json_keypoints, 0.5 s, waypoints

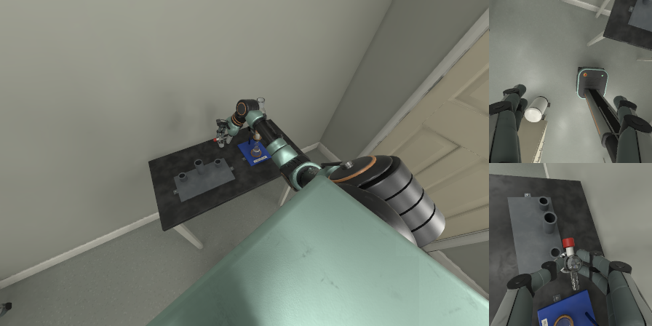R 642 -329 221, 45 34 -82, 87 -39 31, 16, tips 0 -17 145, 12 17 146, -12 16 146. L 314 326 484, 0 0 -100, 0 -100 0, 126, tips 0 75 145, 12 -74 147, -12 -74 147. Base. Camera 111 -46 799, 47 -38 -80, -63 -78 0
{"right": {"points": [588.0, -370.4, 319.9, 626.3, -322.2, 215.3, 657.5, -336.1, 226.5], "thumb": [0.0, -16.6, 144.8], "index": [11.5, 16.7, 146.4], "middle": [-11.5, 16.1, 145.7]}, "left": {"points": [313.9, 326.2, 604.3, 313.5, 253.1, 484.4, 313.6, 399.2, 484.3], "thumb": [0.0, 75.2, 145.4], "index": [11.5, -74.1, 146.5], "middle": [-11.5, -74.1, 146.5]}, "base": [0.0, 0.0, 0.000]}

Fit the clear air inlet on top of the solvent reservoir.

{"right": {"points": [555.8, -452.4, 488.9, 601.6, -408.6, 386.5, 619.8, -417.3, 393.0], "thumb": [0.0, -4.6, 139.7], "index": [11.5, 7.5, 143.1], "middle": [-11.5, 6.9, 142.4]}, "left": {"points": [313.9, 326.1, 604.3, 313.8, 253.0, 484.4, 313.8, 399.1, 484.3]}}
